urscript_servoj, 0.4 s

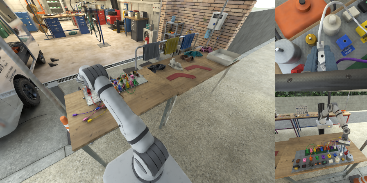R joints -11 54 71 -46 33 75, 839 58 86, 53 -30 -79, -49 -87 0, 13. Torso joints 523. Base. Camera -7 106 708, 60 -39 -70, -54 -84 0
servoj([-0.1883, 0.9507, 1.2317, -0.8069, 0.5823, 1.3099])
rq_move(226)
set_torso([0.523])
set_base([0.000, 0.000, 0.0000])

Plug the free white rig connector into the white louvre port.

servoj([-0.1891, 0.9612, 1.2410, -0.8263, 0.5703, 1.3362])
rq_move(255)
set_base([0.000, 0.000, 0.0001])
